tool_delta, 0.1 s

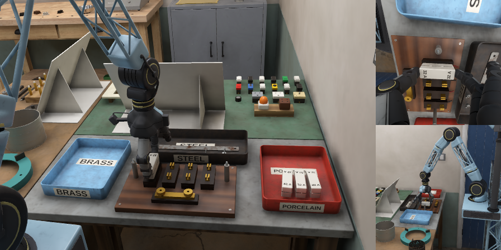R -147 620 883, 0 100 0, 14 0 99, 77, tips 0 -54 176, 30 115 165, 0 46 178, -30 115 165. Camera 686, -3 50 87, 100 6 0

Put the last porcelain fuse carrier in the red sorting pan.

R500500483500500500485t500532494i500492505m500453485r500492505
